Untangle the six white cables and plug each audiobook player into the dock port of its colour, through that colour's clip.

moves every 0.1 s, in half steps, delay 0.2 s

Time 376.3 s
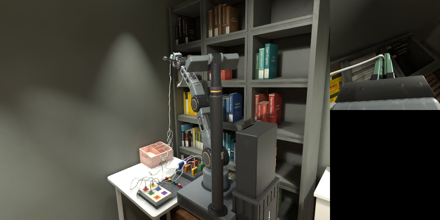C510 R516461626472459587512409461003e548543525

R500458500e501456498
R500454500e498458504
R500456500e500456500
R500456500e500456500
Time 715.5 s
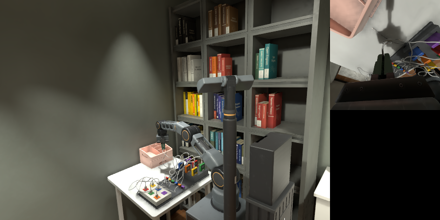C510 R486642605500600500600500500003e533591534

hold
hold
hold
hold
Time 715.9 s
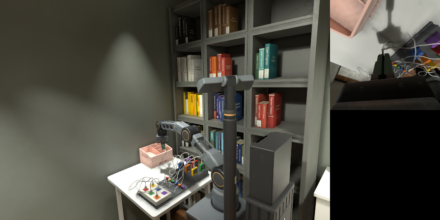C510 R486642605500600500600500500003e533591534

hold
hold
hold
hold
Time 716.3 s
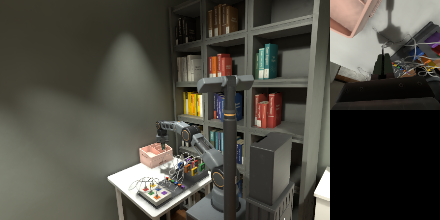C510 R486642605500600500600500501003e533591534

hold
hold
hold
hold
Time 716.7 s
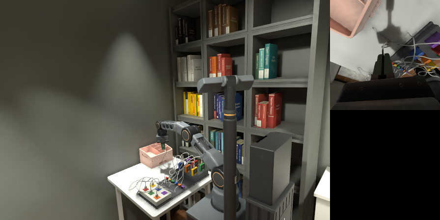C510 R486642605500600500600500501003e533591534

hold
hold
hold
hold
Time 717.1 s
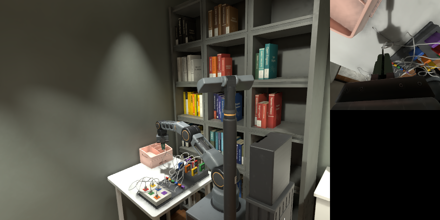C510 R486642605500600500600500501003e533591534

hold
hold
hold
hold
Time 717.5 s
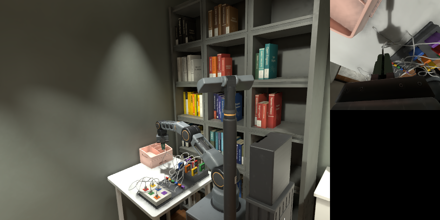C510 R486642605500600500600500501003e533591534

hold
hold
hold
hold
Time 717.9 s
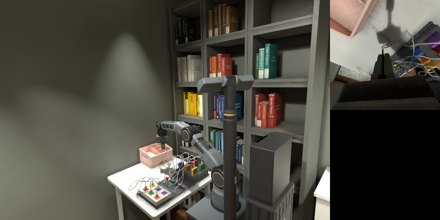C510 R486642605500600500600500501003e533591534

hold
hold
hold
R480510482
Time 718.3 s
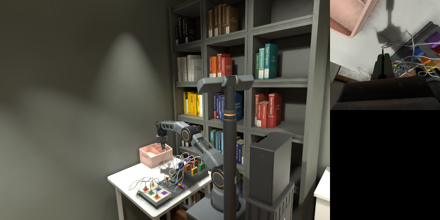C510 R486642605500600500600500501003e533591534

R457518465500496500500
R444522454500488500500
R446522455500482500500
R448526456499480502500
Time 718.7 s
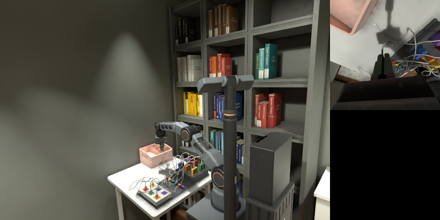C510 R482644601500600500600500501003e531591533

R450528457499478502500
R454536461500478500500
R457542465500478500500
R461552466500480500500
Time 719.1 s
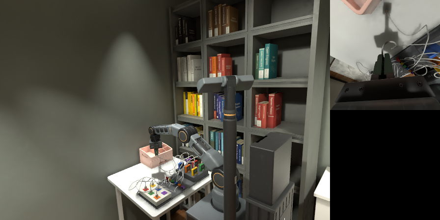C510 R471649592500600500599500515003e526590529

R463554470500478500500
R465556471500478500500
R466556473500478500500
R474562479499478502500
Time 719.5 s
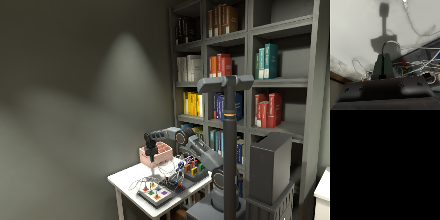C510 R462659585500600500595500531003e522593527

R481562489499480502500
R489560495500486500500
R491554496
R495548497
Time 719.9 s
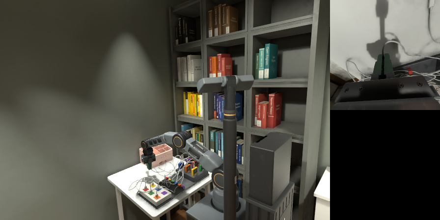C510 R456673580500600499589500546003e517600527

R496546500
R496544500
R494542499
R496526498
